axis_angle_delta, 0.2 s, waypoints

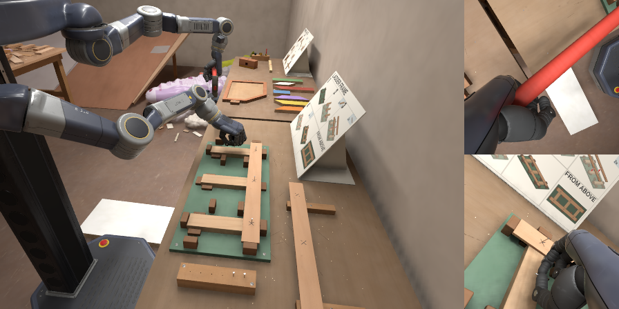R 544 234 50, 14 -1 -99, 99 -1 14, 0, tips 17 40 106, 19 51 108, 6 44 67, -10 41 59, -21 40 54. L 357 571 192, -78 -18 -60, -61 1 80, 0, tips 35 -65 102, 21 -42 64, 6 -40 64, -10 -37 60, -22 -34 57. Base. Camera 604 -616 573, -7 83 -55, 99 10 3

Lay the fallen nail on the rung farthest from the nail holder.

right position: 0.5 0.3 -1.4; rotation: 0.59 -0.62 0.51 0.5; thumb: 0.0 0.2 -0.1; index: 0.0 -0.3 -0.2; middle: 0.0 0.0 0.0; ring: 0.0 0.0 0.0; little: 0.0 0.0 0.0
left position: 0.0 -0.1 0.1; rotation: -0.88 -0.48 0.02 1.2; thumb: 0.0 -0.1 0.0; index: 0.0 -0.2 -0.3; middle: -0.1 -0.1 -0.2; ring: -0.1 -0.7 -0.7; little: -0.1 -0.6 -1.0
base: 0.0 0.0 0.0
